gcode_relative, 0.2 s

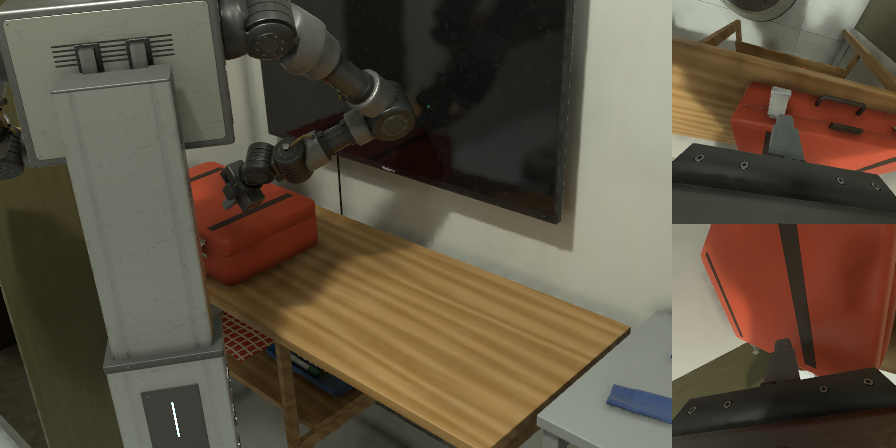R 402 -141 933, 60 42 -69, -56 -39 -73, 0. L 329 -14 921, 25 -35 -90, 82 57 0, 0. Base. Camera -1388 -179 1727, 89 -11 -44, -16 -99 -7

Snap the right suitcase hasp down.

T1 G91 G1 X17.9 Y10.9 Z-8.0 A-1.3 B2.1 C-0.1 S0.0
T2 G91 G1 X-1.1 Y-4.5 Z-8.0
